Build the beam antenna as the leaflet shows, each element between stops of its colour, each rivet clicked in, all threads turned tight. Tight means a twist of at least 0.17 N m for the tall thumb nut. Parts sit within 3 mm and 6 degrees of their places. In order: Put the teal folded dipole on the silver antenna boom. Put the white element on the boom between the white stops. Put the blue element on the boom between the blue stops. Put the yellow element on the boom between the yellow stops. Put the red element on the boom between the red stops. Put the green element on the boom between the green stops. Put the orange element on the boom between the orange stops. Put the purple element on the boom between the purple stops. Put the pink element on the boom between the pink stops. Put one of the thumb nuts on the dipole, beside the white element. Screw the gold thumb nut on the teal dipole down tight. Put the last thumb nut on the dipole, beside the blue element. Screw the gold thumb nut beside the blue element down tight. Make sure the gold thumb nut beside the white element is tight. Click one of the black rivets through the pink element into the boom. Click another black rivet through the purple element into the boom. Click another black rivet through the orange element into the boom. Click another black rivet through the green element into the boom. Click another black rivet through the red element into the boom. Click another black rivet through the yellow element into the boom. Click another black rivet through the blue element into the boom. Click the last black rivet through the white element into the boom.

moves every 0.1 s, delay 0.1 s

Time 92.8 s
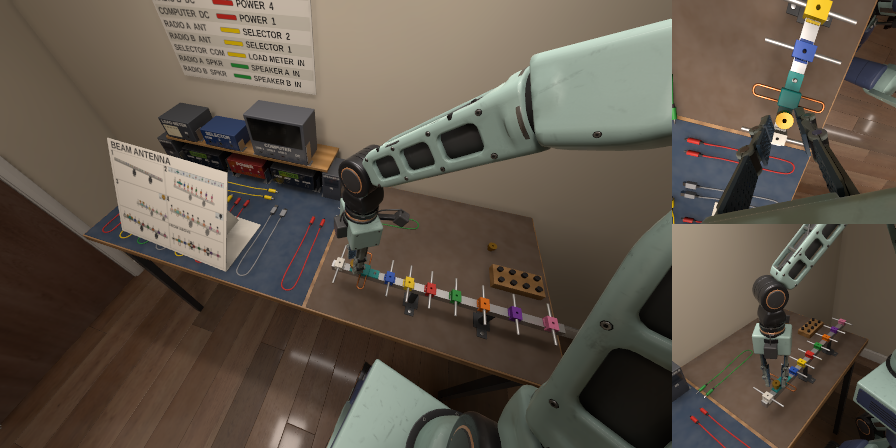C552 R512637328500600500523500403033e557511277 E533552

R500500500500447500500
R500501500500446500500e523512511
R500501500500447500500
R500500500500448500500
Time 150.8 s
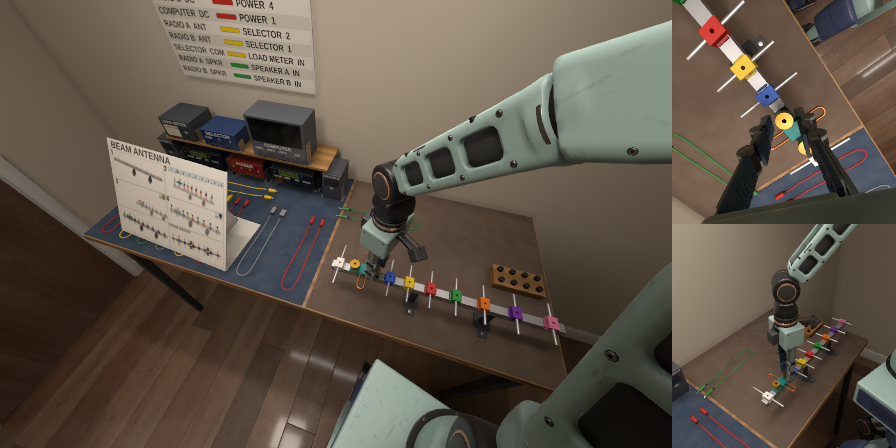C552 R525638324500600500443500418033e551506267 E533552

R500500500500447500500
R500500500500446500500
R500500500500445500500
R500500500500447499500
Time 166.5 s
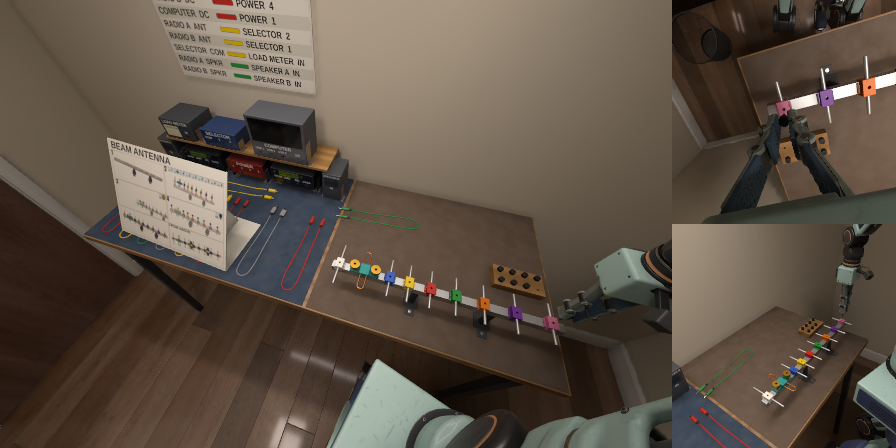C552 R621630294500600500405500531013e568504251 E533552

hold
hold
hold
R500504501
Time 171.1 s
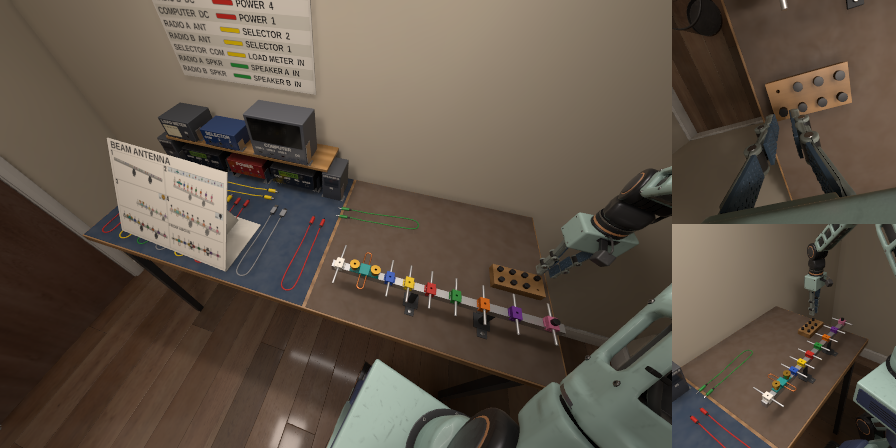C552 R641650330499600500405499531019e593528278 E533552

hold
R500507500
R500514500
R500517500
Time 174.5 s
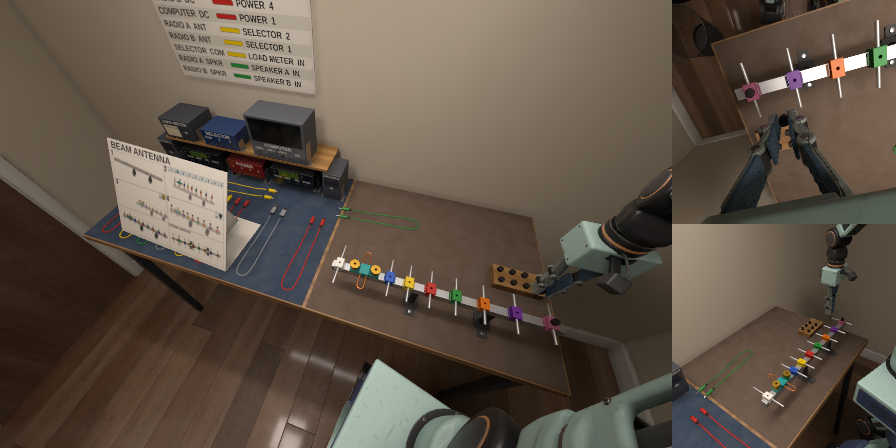C552 R612629306501600501405500531013e565504254 E533552

R482505487
R493508495
R499507499
hold
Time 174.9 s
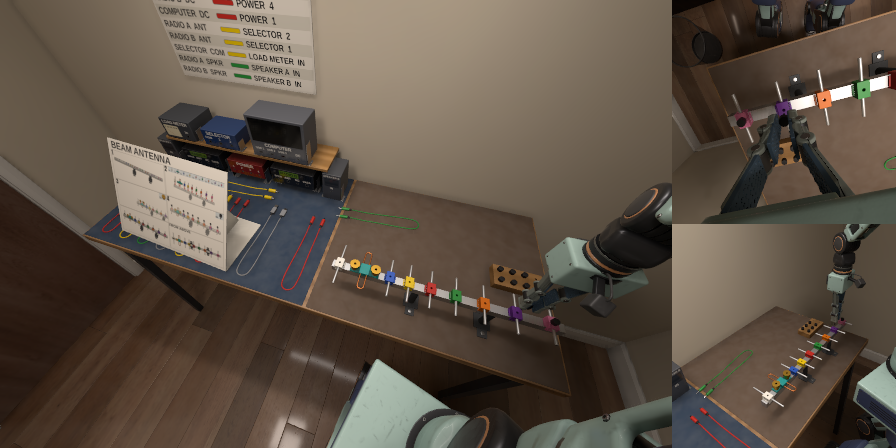C552 R604631299500600500405500531013e560502250 E533552

hold
hold
R500504500
R500507500
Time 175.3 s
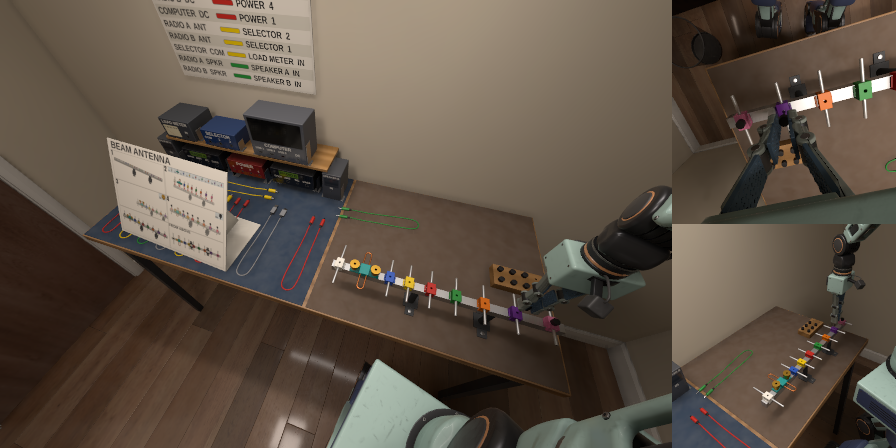C552 R604631299500600500405500531013e560502250 E533552

R501509501
R501508501
R500509500
R500510500
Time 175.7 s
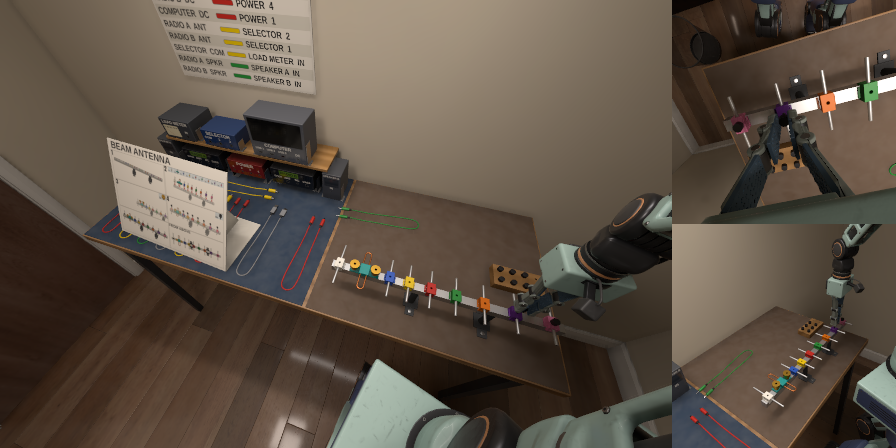C552 R604635299500600500405500531013e562503252 E533552

R500510500
R500510500
R500510500
R500510500
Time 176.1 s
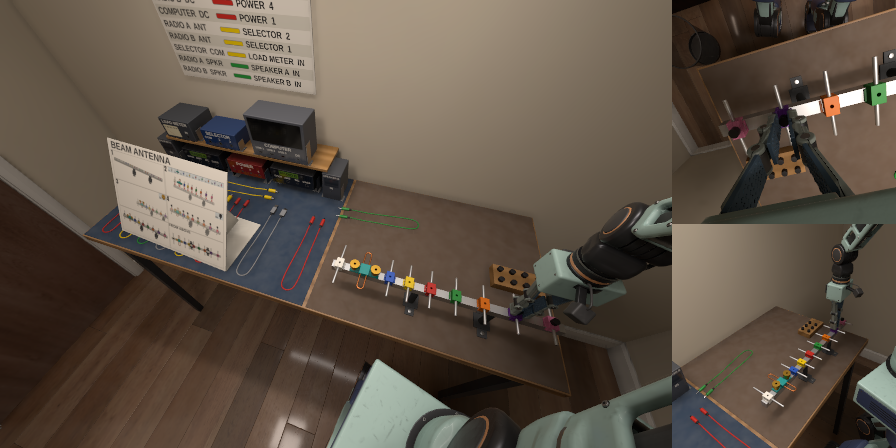C552 R604639299500600500405500531013e565504255 E533552

R500512501
R500513501
R500514501
R500512500
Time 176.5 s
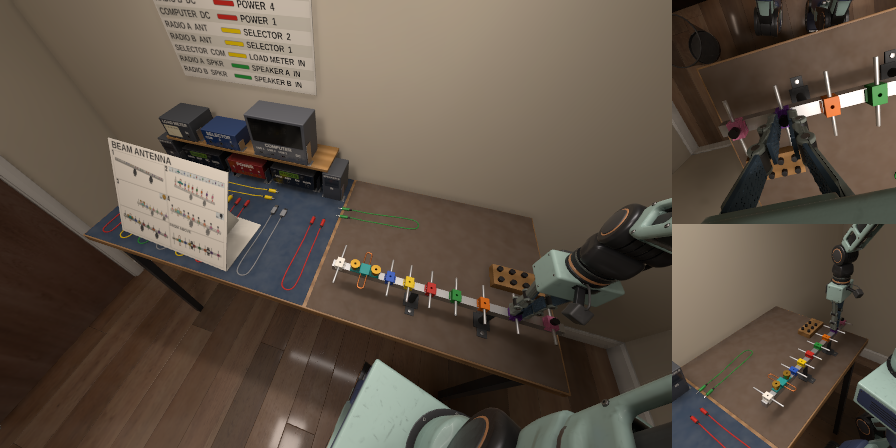C551 R604639300500600500405500531013e566504256 E533552

R500506500
R500500500
R500498500
hold
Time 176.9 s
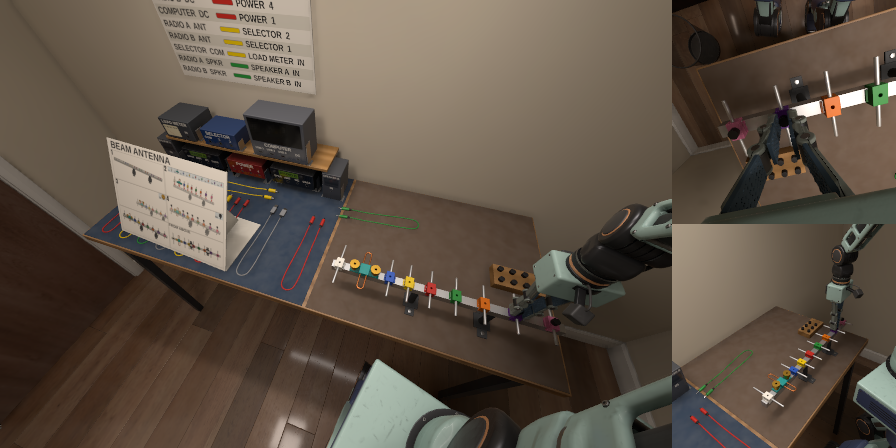C552 R604639299500600500405500531013e565504255 E533552

hold
R500500500
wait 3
R500500500500500500510
R500500500500500500506
hold
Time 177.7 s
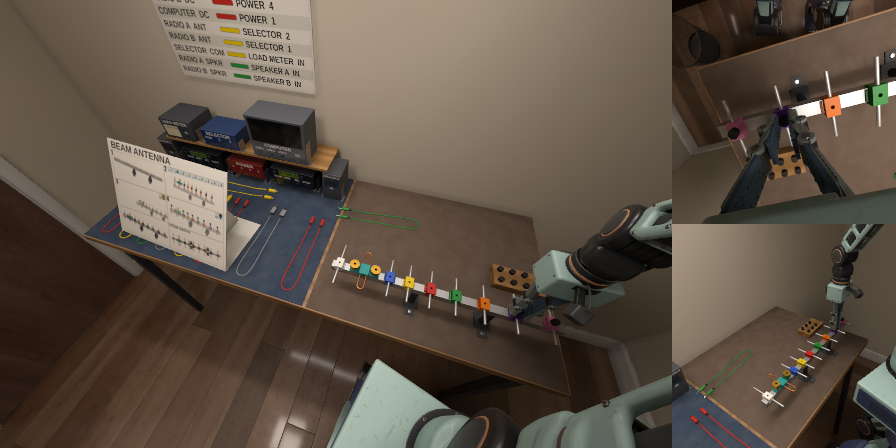C552 R604640299500600500405500531017e565504255 E533552

hold
R500499500
R500493500
R501484501
R505478505
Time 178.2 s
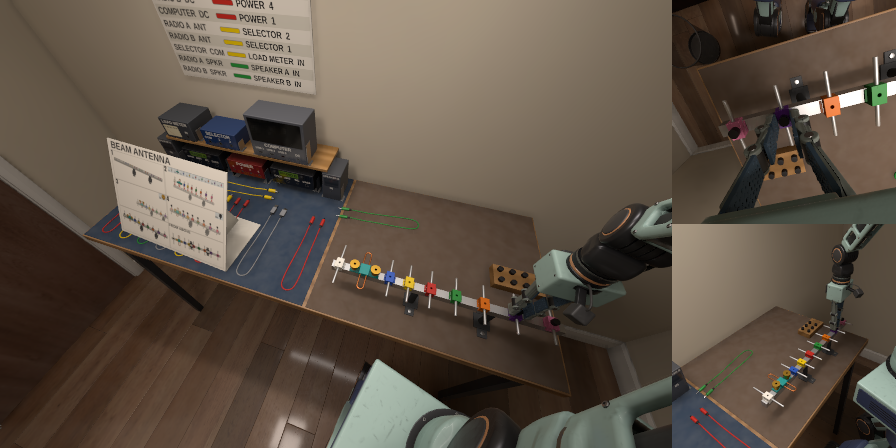C552 R604638299500600500405500531019e564504254 E533552

R510478509
R515485513
R517496515
R521509519
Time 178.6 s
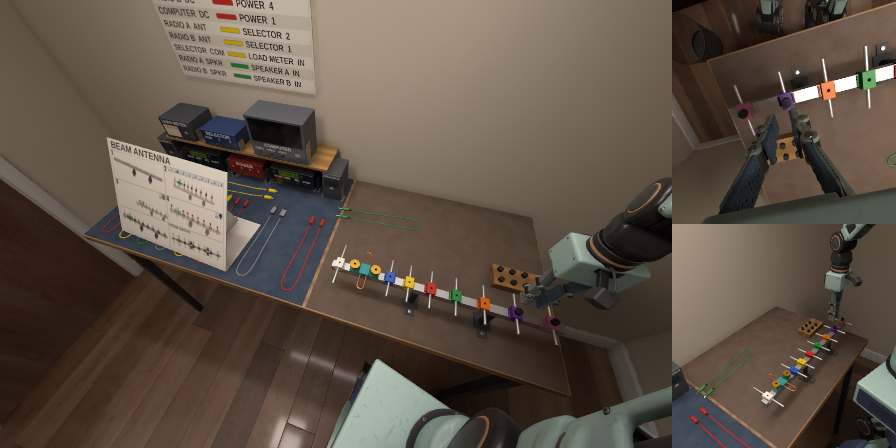C552 R608630303500600500405500531019e563503253 E533552

R525519523
R529525526
R530528526
R528528524
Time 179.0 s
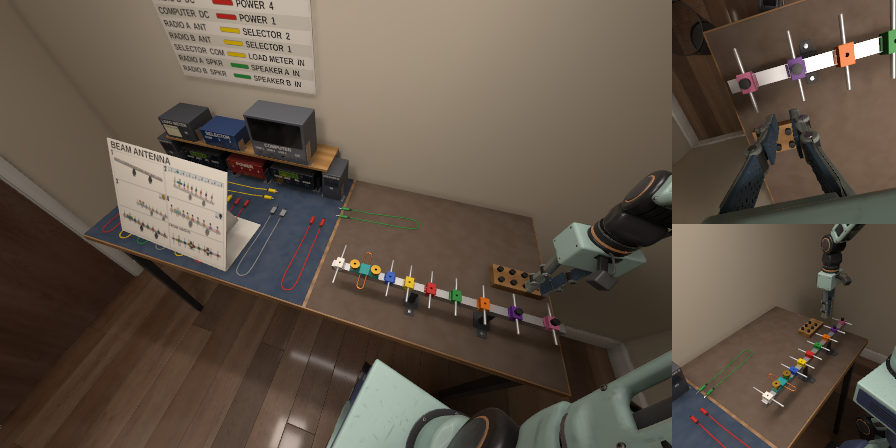C552 R618637313499600500405499531019e574509263 E533552

R527527524
R522521519
R514514513
R507507507
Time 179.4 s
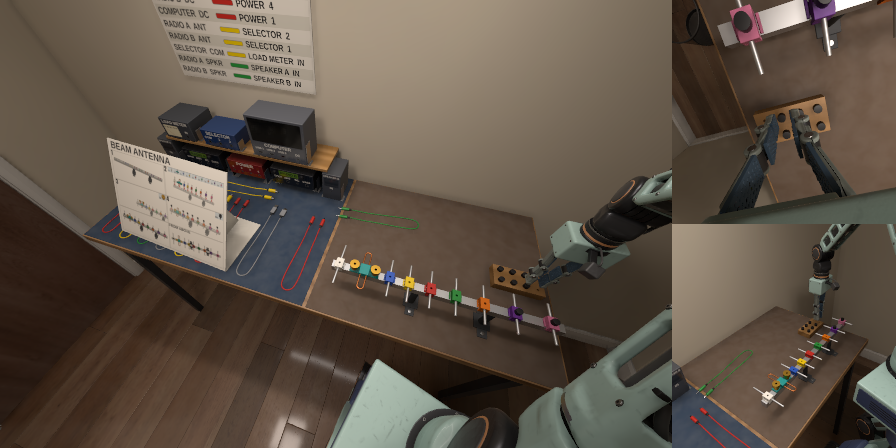C552 R629648322499600499405499531019e586520273 E533552

hold
hold
hold
R500507500
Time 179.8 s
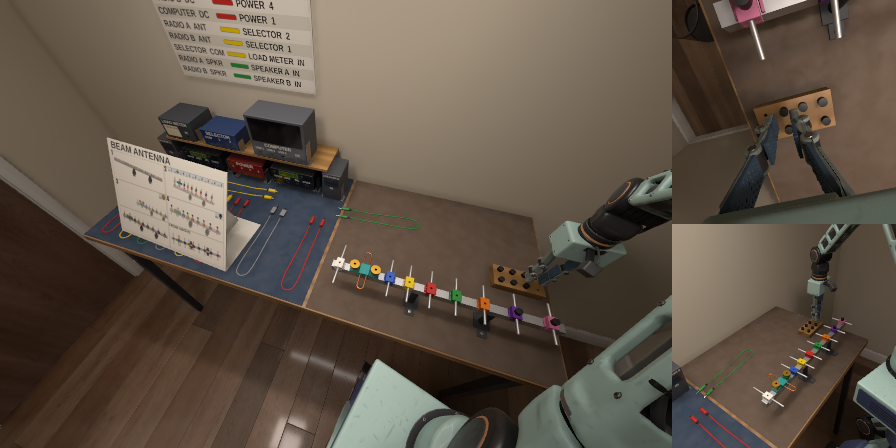C552 R631650324500600500405500531019e587521275 E533552

R500514500
R500517500
R500515500
R500513499
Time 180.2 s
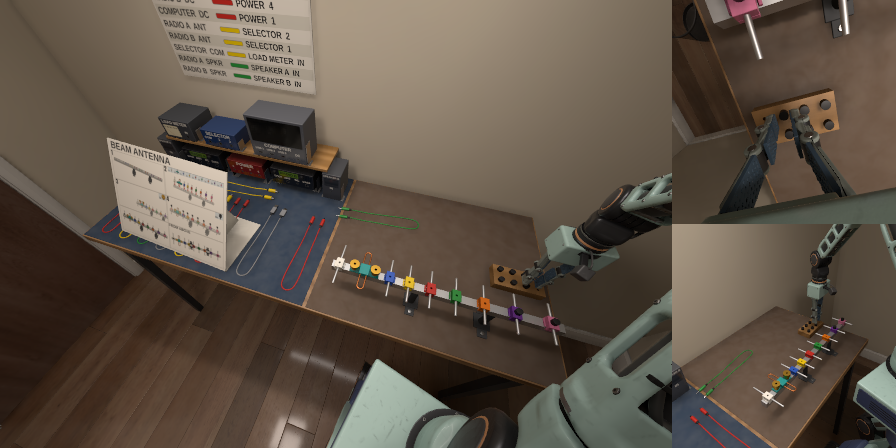C552 R631653324500600500405500531019e589523277 E533552

R500510500
hold
hold
hold
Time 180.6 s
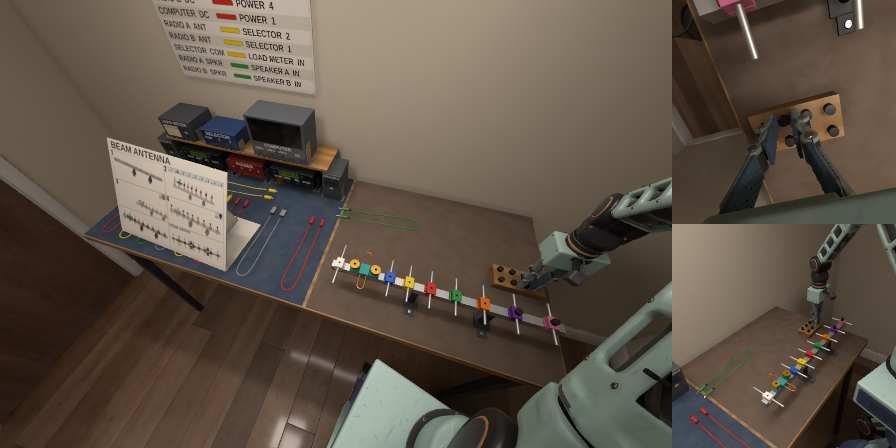C552 R631659324500600500405500531019e591525278 E533552

R500500500500500500480
hold
hold
hold
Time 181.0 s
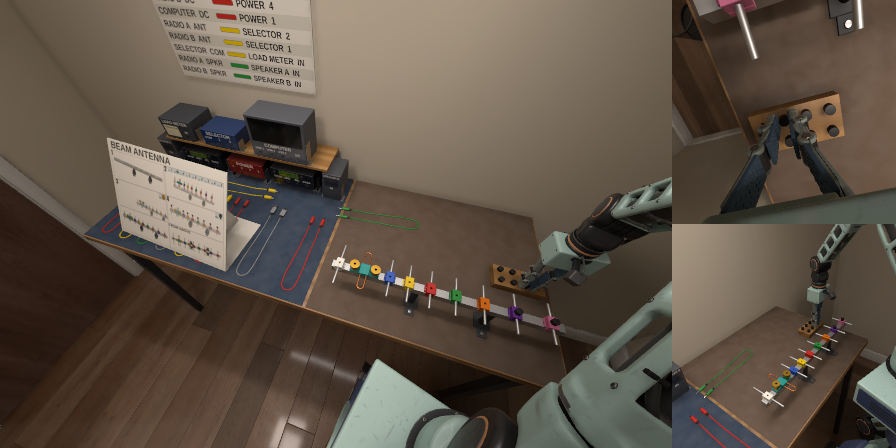C552 R631659324500600500405500531014e591525278 E533552

hold
hold
hold
hold
R500490500
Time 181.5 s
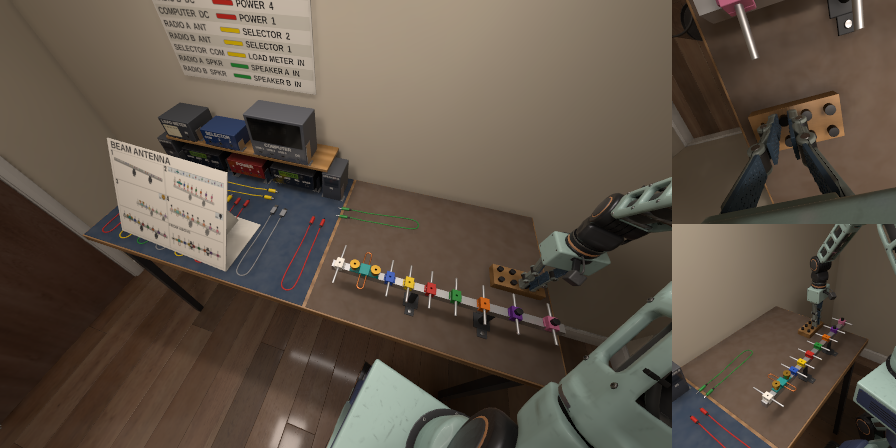C552 R631659324500600500405500531013e591525278 E533552

R499478500
R496464498
R493456497
R490453495
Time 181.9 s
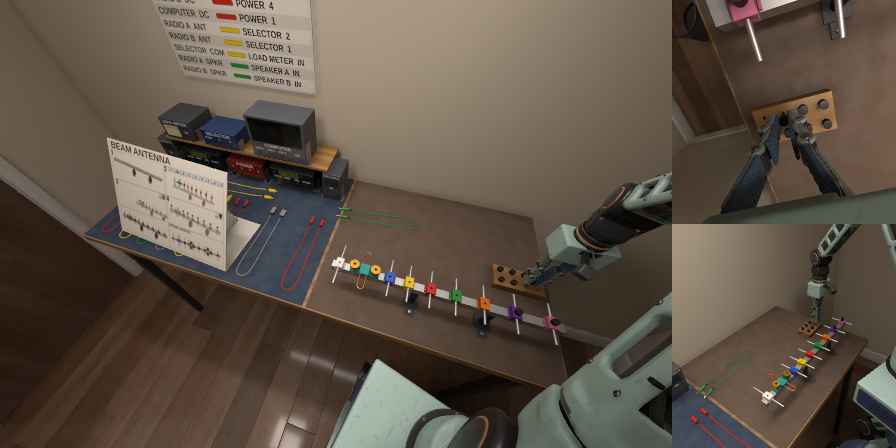C552 R630650324500600500405500531013e587521275 E533552

R488455494
R485466494
R482479492
R475491489
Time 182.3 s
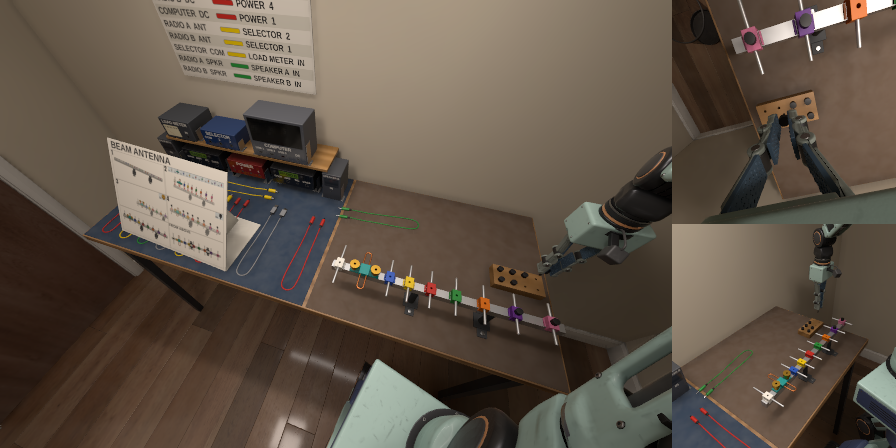C552 R625631322500600501405500531013e577512266 E533552

R467497485
R460500482
R456500481
R454500480
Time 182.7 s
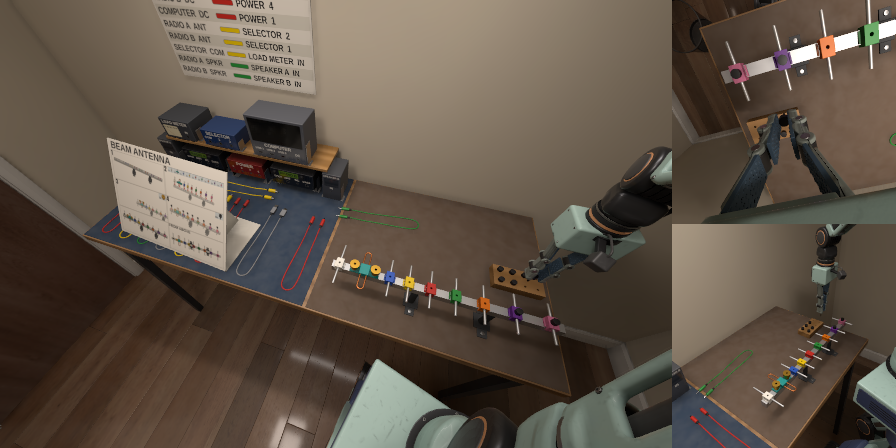C552 R612629315500600500405500531013e568506259 E533552

R455500480
R460500483
R467501486
R480505492
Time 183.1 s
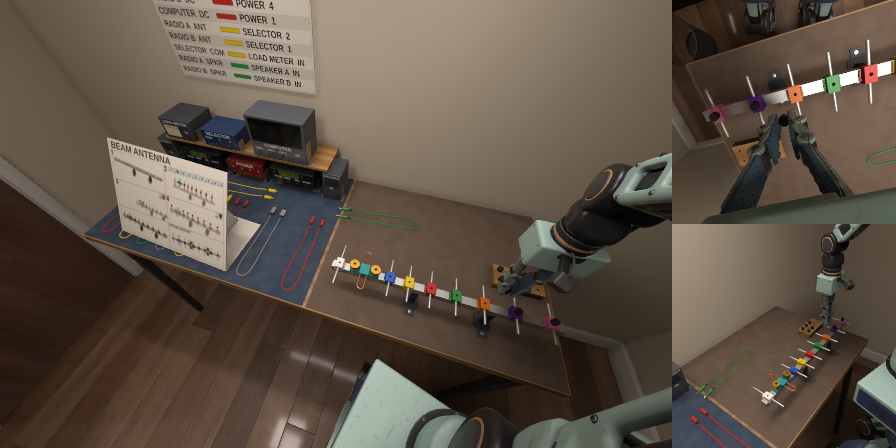C552 R593629307501600500405501531013e556502250 E533552

R492508497
R498507499
hold
hold
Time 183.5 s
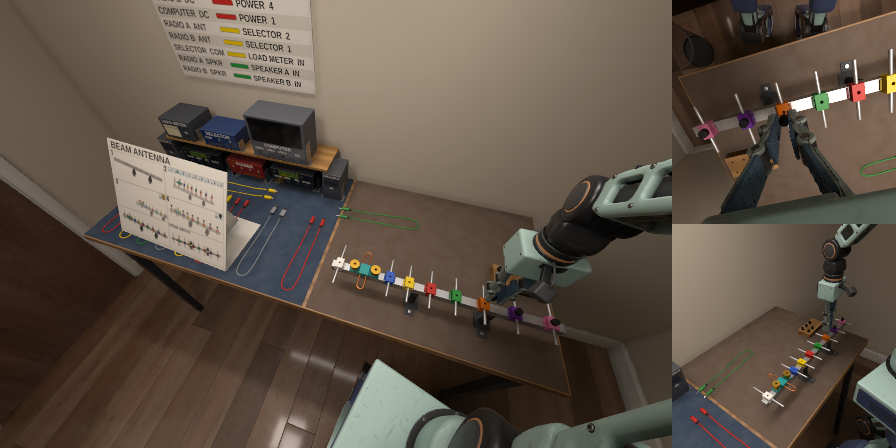C552 R587631304500600500405500531013e554501249 E533552

hold
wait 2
R500504500
R501508501
R501509501
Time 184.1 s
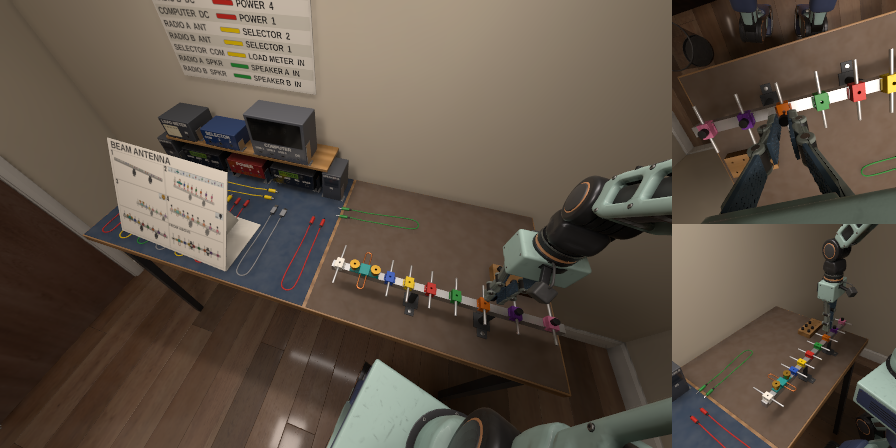C552 R587632304500600500405500531013e555501249 E533552

R500509500
R499509499
R500510500
R500510500
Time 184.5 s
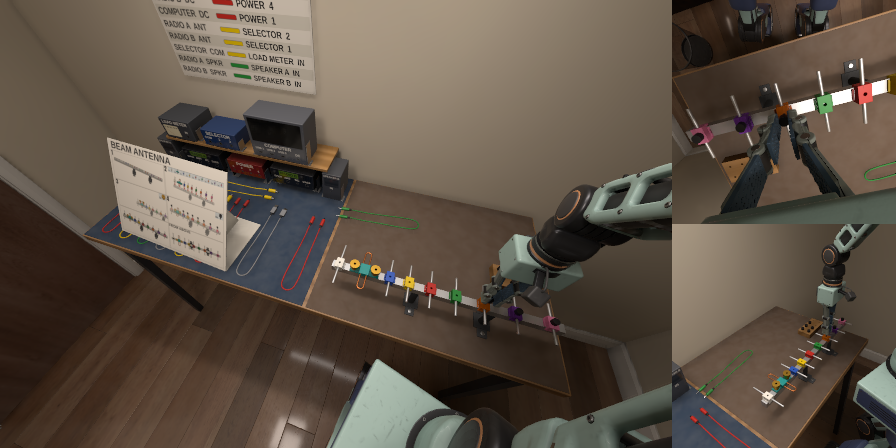C552 R587636304500600500405500531013e557502252 E533552

R500509500
R500509500
R500510500
R500512500
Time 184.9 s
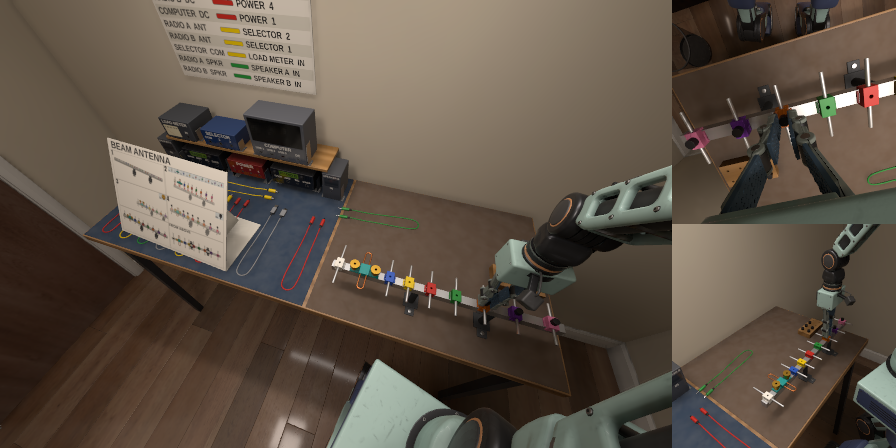C552 R588639305500600500405500531013e559503254 E533552

R500513500
hold
R500511500
R500506500
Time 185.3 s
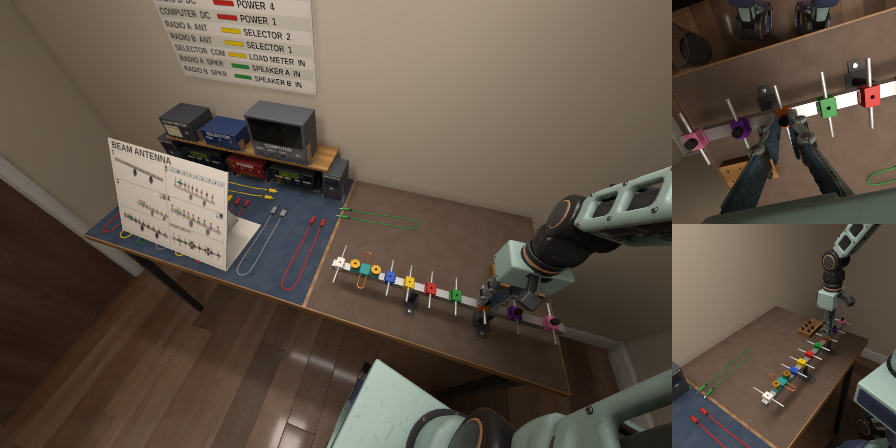C551 R588639305500600501405500531013e559503255 E533552

R500501500
R500499500
hold
hold
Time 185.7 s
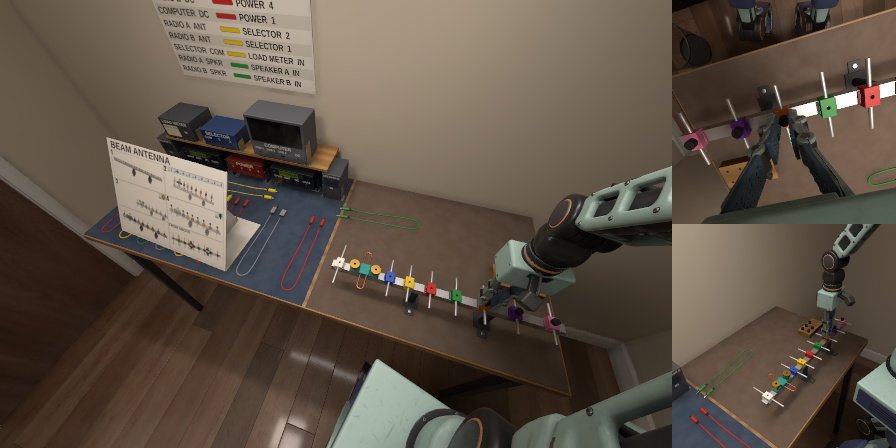C552 R587639304500600500405500531013e559503254 E533552

R500499500500500500510
R500499500500500500506
hold
hold
R500498500
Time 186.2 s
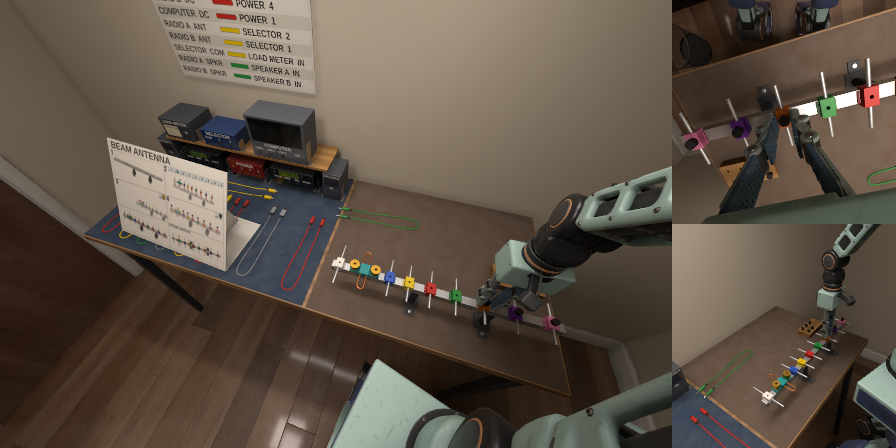C552 R587639304500600500405500531019e558503254 E533552

R500489501
R503478502
R513476507
R524482513
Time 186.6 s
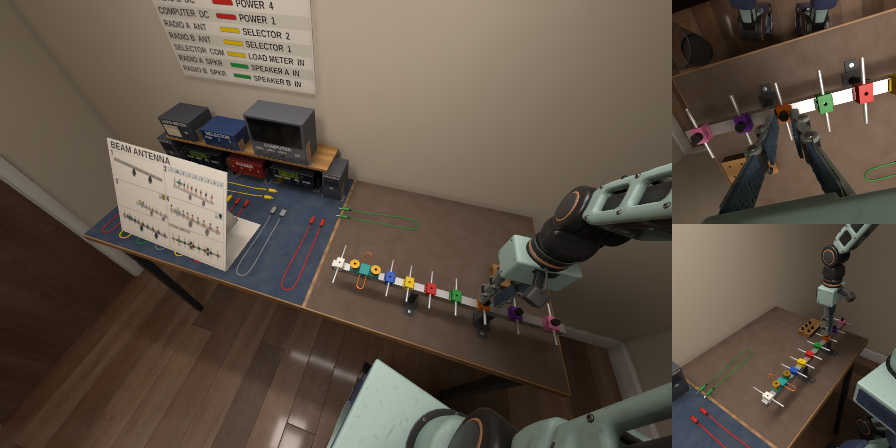C552 R588634305500600500405500531019e556502251 E533552

R535496521
R542509525
R544519526
R544522525
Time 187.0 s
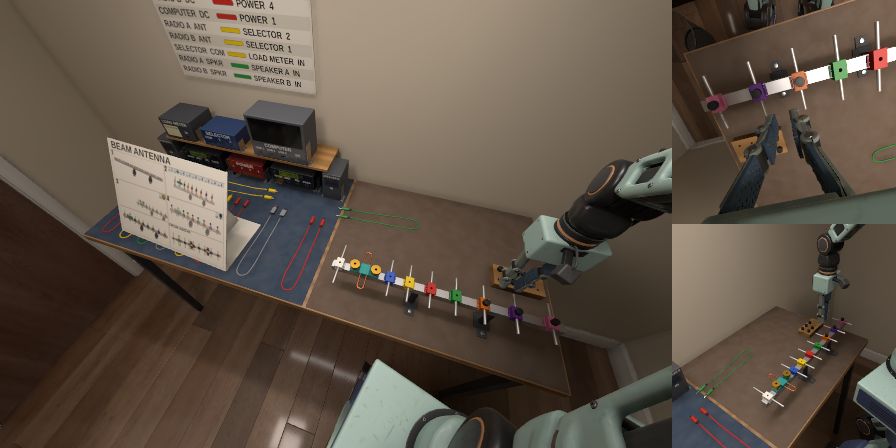C552 R599630312500600500405500531019e564505258 E533552

R542523524
R542524524
R541525524
R538523522
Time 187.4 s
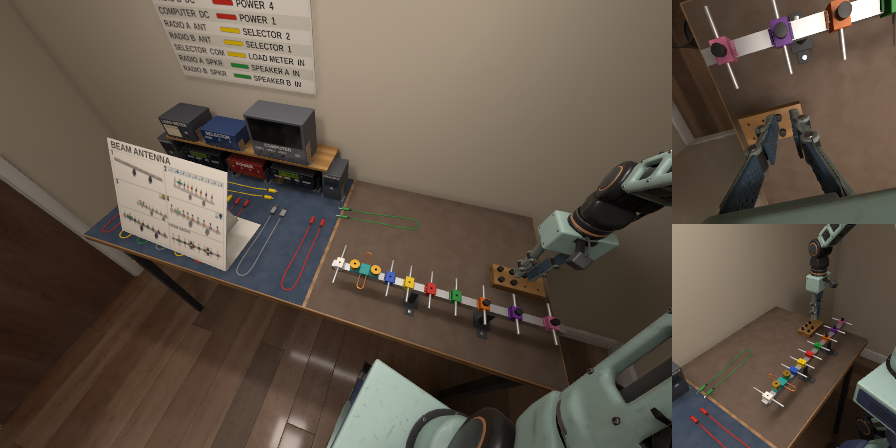C552 R618640323499600500405499531019e579515271 E533552

R531519518
R520512513
R510505506
R503502502
